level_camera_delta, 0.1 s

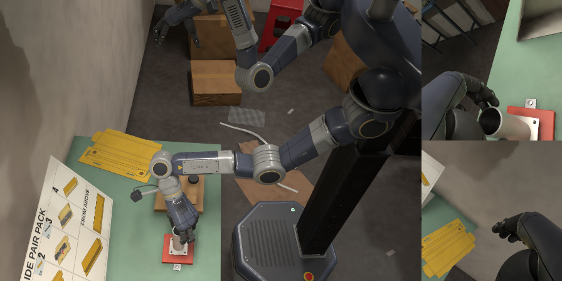R -52 654 957, 0 100 0, -100 0 -6, 96, tips 15 -12 123, 21 106 124, 4 106 125, -13 107 122, -28 104 102. L -24 1054 553, 0 100 0, -60 0 80, 42, tips 15 -18 125, 24 -75 126, 6 -75 125, -10 -40 66, -21 -39 59. Base. Camera 1173, 5 75 66, 100 -7 0

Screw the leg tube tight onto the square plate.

R499500500 L500500499500501500490t500495500i500507500m500509501r500500499l501500499 B500500500
